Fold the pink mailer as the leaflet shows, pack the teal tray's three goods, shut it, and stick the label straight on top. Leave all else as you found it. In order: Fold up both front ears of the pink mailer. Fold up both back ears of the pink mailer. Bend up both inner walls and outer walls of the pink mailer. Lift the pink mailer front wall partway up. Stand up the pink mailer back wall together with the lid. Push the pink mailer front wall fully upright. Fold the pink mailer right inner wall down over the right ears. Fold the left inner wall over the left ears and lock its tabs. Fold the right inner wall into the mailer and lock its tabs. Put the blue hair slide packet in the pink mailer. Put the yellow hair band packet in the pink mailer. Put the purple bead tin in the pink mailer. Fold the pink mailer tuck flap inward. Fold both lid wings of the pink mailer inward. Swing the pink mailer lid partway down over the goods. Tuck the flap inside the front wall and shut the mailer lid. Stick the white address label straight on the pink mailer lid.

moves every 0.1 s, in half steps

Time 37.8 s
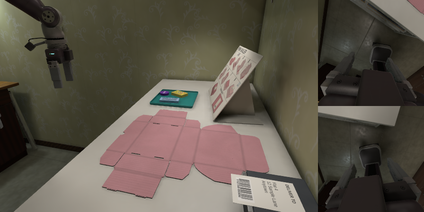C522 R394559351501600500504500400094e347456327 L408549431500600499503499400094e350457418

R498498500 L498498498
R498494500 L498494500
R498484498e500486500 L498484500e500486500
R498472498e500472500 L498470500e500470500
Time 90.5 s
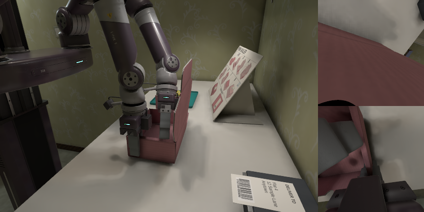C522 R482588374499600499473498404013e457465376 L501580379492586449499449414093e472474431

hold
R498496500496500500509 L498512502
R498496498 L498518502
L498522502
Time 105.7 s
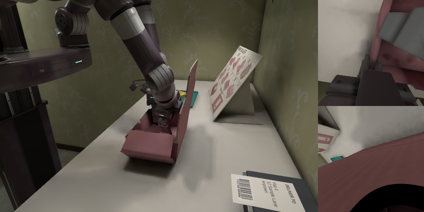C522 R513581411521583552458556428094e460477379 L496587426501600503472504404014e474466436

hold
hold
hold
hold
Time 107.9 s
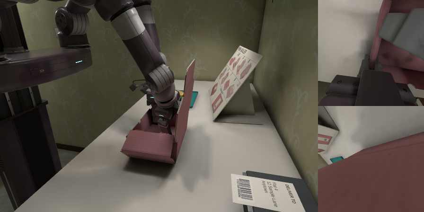C522 R513581411521583551457555428094e460477380 L496587426501600503472503404015e474465437

hold
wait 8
R494510498 L502498500500500498504
R494490492488502506500
R485472465
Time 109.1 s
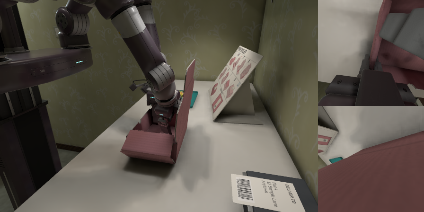C522 R512581410520585549456552427093e460476380 L496587426501600503472503404014e474465437

R475454435494500502494
R459448420494498502500
R449446422490496502494 L496498500502500500504
R441444428488492504500
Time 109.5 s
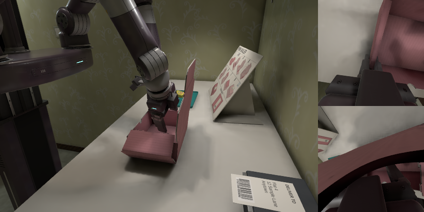C522 R506570395519587545457549424081e455463372 L496587426501600503472503404014e474465437

R439442434488490504494
R435448433488490504500
R431456431488490504494
R427470427488488506500
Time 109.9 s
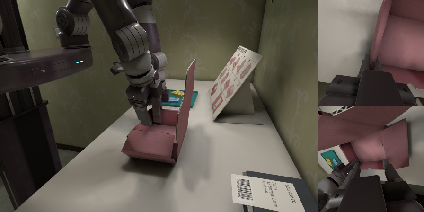C522 R493559381515591538461541418069e446449366 L497587426501600503472503404014e474465437

R427482421488488506494
R443498412488490504500
R460516404488490504494
R471538413486488503500
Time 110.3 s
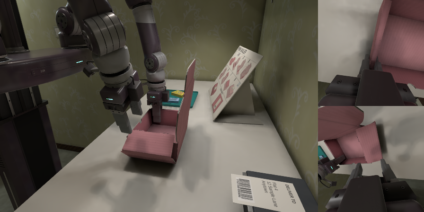C522 R482558365511594533466535412056e440445357 L496587426501600503472503404014e474465437

R475558427486488503494
R478580457488492504500
R483590485490494502494
R490568504
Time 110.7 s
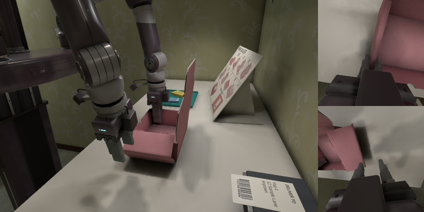C522 R478572352507596526472527408044e445456351 L496587426501600503472503404014e474465437

R496536508496498500494
R498514506
R498504504498500500494
hold
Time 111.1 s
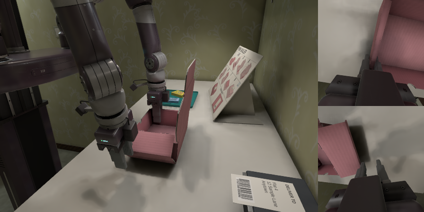C522 R477579353507597523473524407032e447460351 L497587426501600503472503404014e474465437

R498498502500500500494
hold
R498498500500500500494
hold
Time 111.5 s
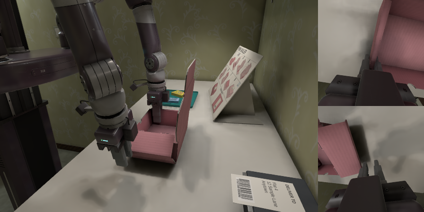C522 R477579353507597523473524407021e446460351 L497587426501600503472503404014e474465437

R498498502500500500494
hold
R498500502500500500495
hold
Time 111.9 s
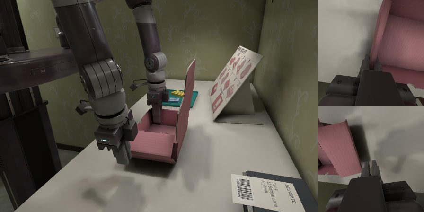C522 R477579354506597523473524407009e447460351 L497587426501600503472503404014e474465437

R498498500500500500497
hold
R500498502500500500495
R505500520
